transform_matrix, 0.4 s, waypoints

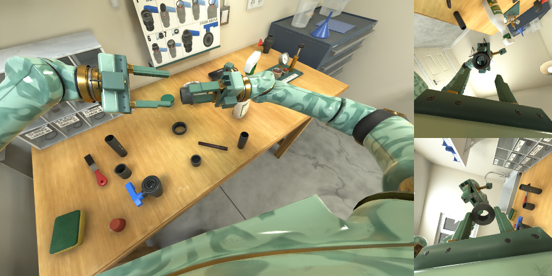R 445 -80 279, 0 100 10, 45 9 -89, 49. L 442 -15 313, -2 -96 -27, 73 -20 65, 56. Base. Head -17 54. Camera 129 -22 533, 56 -17 -81, -30 -96 0
right matrix: 0.892 0.451 0.003 0.445 -0.047 0.087 0.995 -0.080 0.449 -0.888 0.098 0.279; gripper: 0.049
left matrix: 0.683 0.730 -0.019 0.442 0.188 -0.200 -0.962 -0.015 -0.706 0.654 -0.274 0.313; gripper: 0.056
base: 0.000 0.000 0.000
head: -0.301 0.949

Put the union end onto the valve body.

right matrix: 0.885 0.465 0.010 0.442 -0.126 0.219 0.968 -0.092 0.448 -0.858 0.253 0.296; gripper: 0.047
left matrix: 0.644 0.765 -0.016 0.439 0.178 -0.170 -0.969 -0.029 -0.744 0.621 -0.246 0.311
